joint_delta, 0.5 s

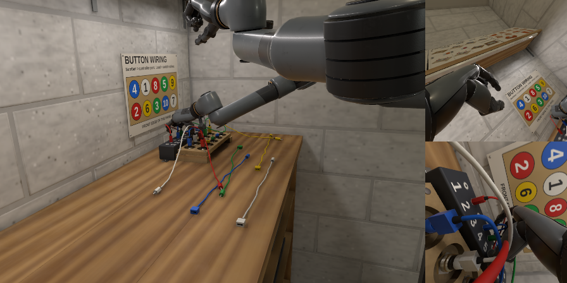R joints 58 28 -75 49 3 -43 55, 805 -198 934, 36 -50 -79, 93 29 24, 39, tips 13 10 118, 28 89 121, 6 43 76, -13 40 67. L joints 16 78 -20 138 -4 -24 82, 541 122 1290, 71 -42 -57, -49 30 -82, 12, tips 16 -27 124, 25 -66 125, 6 -44 75, -13 -40 67. Torso joints 744. Base. Camera 153 840 1226, 42 -87 -27, -90 -43 -2

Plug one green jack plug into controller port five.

R495520509551503469494515t509484500i500497500m500501501r500500500 L499501501501501500500501i500500500m500500501r500500500 B500500500
